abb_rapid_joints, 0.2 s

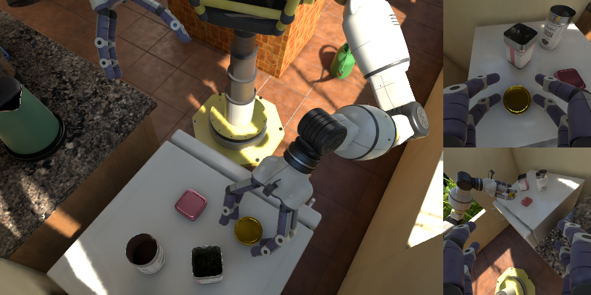R joints 75 57 -37 141 -91 77 -32, 534 -176 257, 50 60 -62, 52 -78 -34, 202, tips 29 -117 235, 29 116 235, -29 116 235, -29 -116 235. L joints 59 35 -41 104 -127 81 -71, 889 219 52, 61 -34 -72, -48 -88 0, 87, tips 29 57 234, 29 -56 234, -29 -56 234, -29 56 234. Torso joints 489. Camera 1144 221 933, -48 -14 -87, -28 96 0
T_ROB_R: MoveAbsJ [75.5,57.4,-37.1,140.7,-91.0,77.3,-32.5], vmax, fine, tool0;
T_ROB_R: g_MoveTo 201.7;
T_ROB_R: Set_thumb [29.5,-116.6,234.6];
T_ROB_R: Set_index [29.5,116.4,234.7];
T_ROB_R: Set_middle [-29.5,116.4,234.7];
T_ROB_R: Set_ring [-29.5,-116.4,234.7];
T_ROB_L: MoveAbsJ [58.7,34.9,-41.0,103.9,-127.4,80.9,-70.7], vmax, fine, tool0;
T_ROB_L: g_MoveTo 87.4;
T_ROB_L: Set_thumb [29.5,56.8,234.4];
T_ROB_L: Set_index [29.5,-56.1,234.1];
T_ROB_L: Set_middle [-29.5,-56.1,234.1];
T_ROB_L: Set_ring [-29.5,56.1,234.1];
Set_torso [488.6];

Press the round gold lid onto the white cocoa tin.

T_ROB_L: MoveAbsJ [58.0,35.0,-41.2,104.1,-127.9,80.2,-70.6], vmax, fine, tool0;
T_ROB_L: g_MoveTo 66.9;
T_ROB_L: Set_thumb [29.5,42.8,232.4];
T_ROB_L: Set_index [29.5,-37.1,231.1];
T_ROB_L: Set_middle [-29.5,-37.1,231.1];
T_ROB_L: Set_ring [-29.5,37.1,231.1];
